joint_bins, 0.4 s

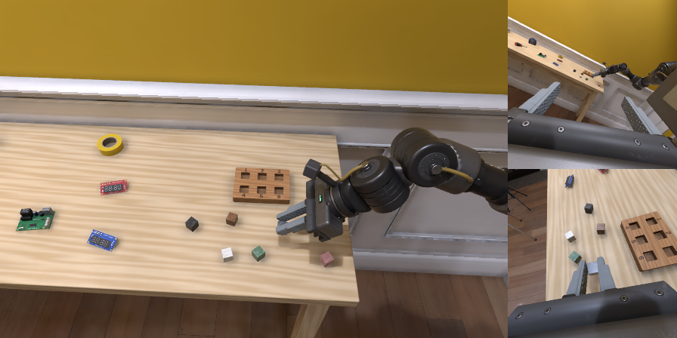R joints -33 52 46 113 -59 -21 -106, 398 -604 64, 71 -3 -70, -4 -100 0, 19. L joints 33 42 -18 121 -55 22 -101, 450 115 268, 5 -100 -7, -97 -7 22, 110. Torso joints 707. Camera 444 -229 672, 3 -64 -76, -100 -5 1

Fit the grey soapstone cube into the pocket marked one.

149 160 111 63 136 162 104 0 128 128 128 128 128 128 128 255 128
